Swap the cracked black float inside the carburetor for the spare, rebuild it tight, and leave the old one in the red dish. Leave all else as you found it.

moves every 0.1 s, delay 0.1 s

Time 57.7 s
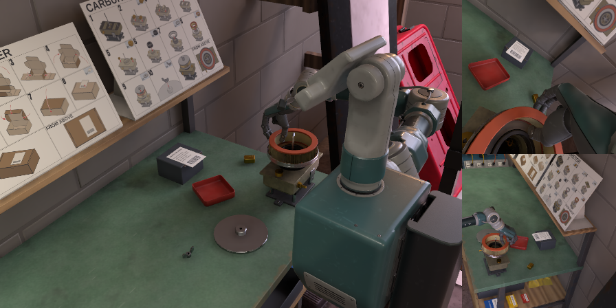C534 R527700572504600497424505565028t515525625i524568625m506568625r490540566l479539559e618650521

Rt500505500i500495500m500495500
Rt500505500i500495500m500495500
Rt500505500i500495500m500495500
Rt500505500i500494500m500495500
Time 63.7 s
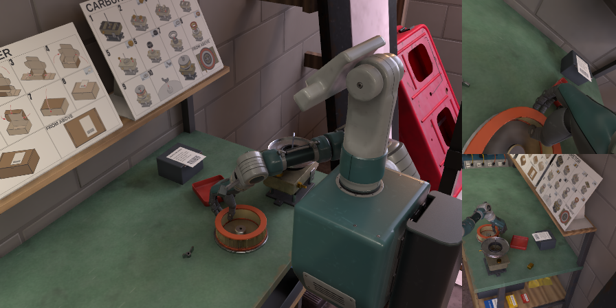C534 R486734520504600496425505565028t515525625i524568626m507568625r490541564l478540558e584675527

R501466499
R506465507500500499500l500500501
R516468521498500497500
R524472532497500496500e524476502
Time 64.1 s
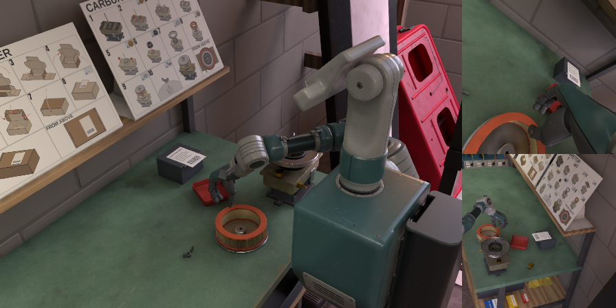C534 R487721522504600496425505566028t515525625i524568626m507568625r490541566l479539559e585670529

R528476537496500496500e527477500
R528479539496500496500e526481498
R529480539496500496500e522483497
R528480539497499495500e519486497
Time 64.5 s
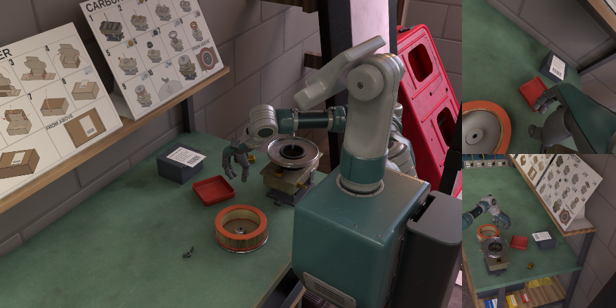C534 R499710538510599491425514565028t515525625i524568626m507568625r490541566l478539559e595661529

R528479539497499495500e515489497
R529480539496500495500e510490498
R529480539496500496500e506491499
R529481538497500496500e502494500
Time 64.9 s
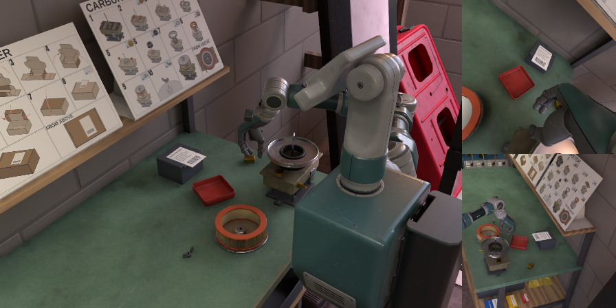C534 R511702555517597485426523563028t515525625i524568626m507568625r490541566l478539559e602655528

R528482537497500495500e499493501
R522492528497500496500e498496501
R512508514e499503500
R504515504e501505499
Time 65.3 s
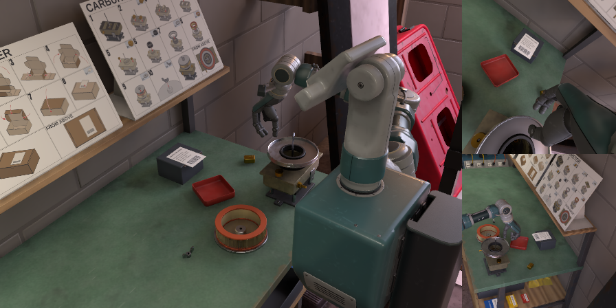C534 R523695571523595480427530562028t515525625i524568626m507568625r490541566l478539559e602653528

hold
R500501498
hold
hold
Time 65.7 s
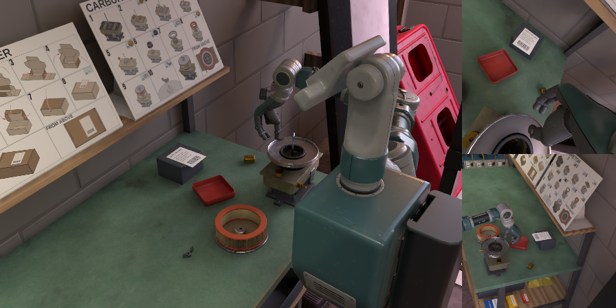C534 R524699573523595480428531562028t515525625i524568626m507568625r490541566l478539559e602654528

R500506499
R500513499
R500515498
R500514498
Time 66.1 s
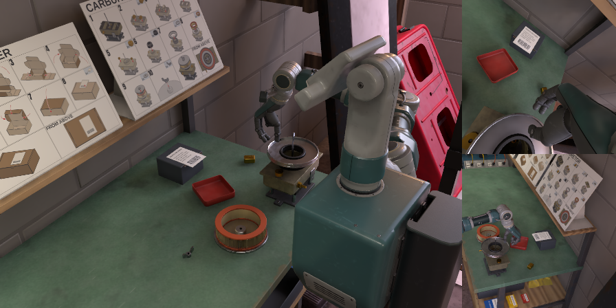C534 R524702573523595480428531562028t515525625i524568626m507568625r490541566l478539559e602654528

R500508498
hold
hold
Rt500504500i500496500m500497500
